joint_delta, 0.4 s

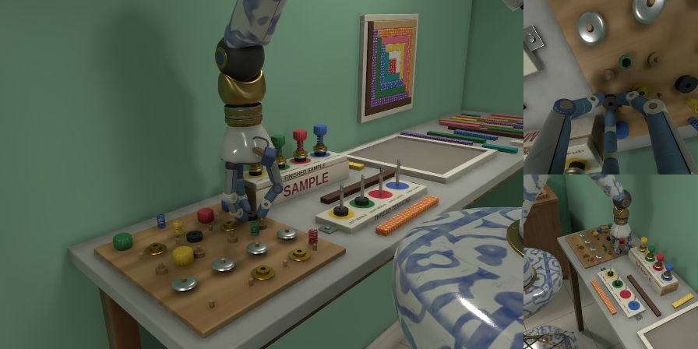R joints -27 40 -14 103 14 39 -47, 507 125 24, -1 -1 -100, 63 78 -1, 21, tips 0 -19 147, 16 9 147, -16 9 147. Torso joints 529. Base. Camera -80 468 314, 80 -51 -32, -54 -84 -4

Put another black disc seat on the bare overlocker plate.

R499489497502496510501483t500509496i488493494m511494494 B500500500
